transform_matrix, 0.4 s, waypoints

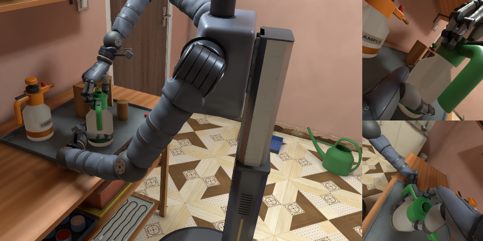R 478 -60 1013, -2 1 -100, 42 91 0, 57, tips 17 12 124, 23 83 125, 7 83 125, -10 43 56, -22 42 51. L 470 -61 877, -56 -81 -21, -80 59 -15, 96, tips 15 3 125, 21 -112 119, 4 -102 126, -12 -102 123, -28 -105 101. Base. Camera -32 962 1558, 16 -86 -49, -97 -21 6
right matrix: -0.909 0.416 -0.023 0.478 0.415 0.910 0.015 -0.060 0.027 0.004 -1.000 1.013; gripper: 0.057; thumb: 0.017 0.012 0.124; index: 0.023 0.083 0.125; middle: 0.007 0.083 0.125; ring: -0.010 0.043 0.056; little: -0.022 0.042 0.051
left matrix: -0.240 -0.796 -0.555 0.470 -0.085 0.587 -0.805 -0.061 0.967 -0.146 -0.209 0.877; gripper: 0.096; thumb: 0.015 0.003 0.125; index: 0.021 -0.112 0.119; middle: 0.004 -0.102 0.126; ring: -0.012 -0.102 0.123; little: -0.028 -0.105 0.101
base: 0.000 0.000 0.000

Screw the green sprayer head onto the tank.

right matrix: -0.912 0.409 -0.022 0.478 0.408 0.913 0.014 -0.060 0.026 0.004 -1.000 1.028; gripper: 0.060; thumb: 0.017 0.009 0.124; index: 0.022 0.086 0.126; middle: 0.007 0.086 0.126; ring: -0.010 0.042 0.056
left matrix: -0.244 -0.801 -0.547 0.470 -0.085 0.579 -0.811 -0.060 0.966 -0.151 -0.209 0.876; gripper: 0.080; thumb: 0.012 -0.030 0.126; index: 0.021 -0.104 0.122; middle: 0.004 -0.077 0.125; ring: -0.012 -0.097 0.124; little: -0.028 -0.104 0.102
base: 0.000 0.000 -0.001
